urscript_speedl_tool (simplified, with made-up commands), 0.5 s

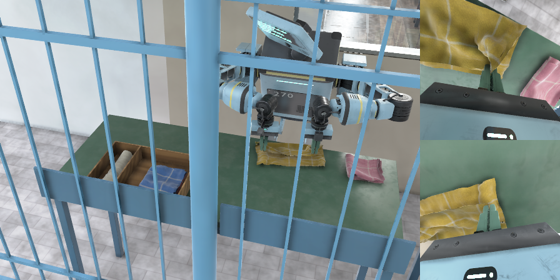R 229 1111 1527, 0 100 -1, -99 0 11, 2. L 444 1112 1506, 0 100 0, 99 0 -11, 3. Base. Camera 1170, 0 58 82, 100 0 0

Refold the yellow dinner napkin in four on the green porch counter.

right: speedl(in_tool([0.049, 0.012, 0.030, 0.00, -0.01, -0.04]), a=5)
right: rq_move(255)
left: speedl(in_tool([-0.037, -0.010, 0.030, 0.00, 0.00, -0.04]), a=5)
left: rq_move(244)
set_base([0.000, 0.000, 0.000])
